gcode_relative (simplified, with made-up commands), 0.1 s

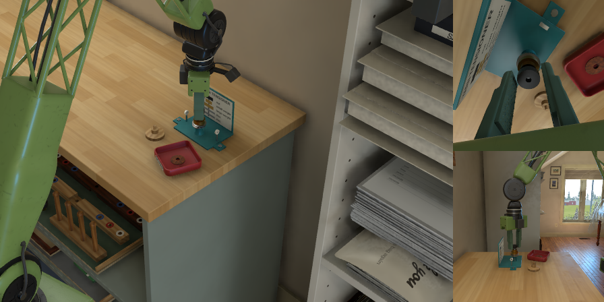R 684 -54 62, 0 0 -100, -86 -51 0, 33. Camera -538 -833 1130, 67 39 -63, 52 -86 3

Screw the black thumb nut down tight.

G91 G1 X0.0 Y0.0 Z0.0 A0.0 B0.0 C9.0 S33.1
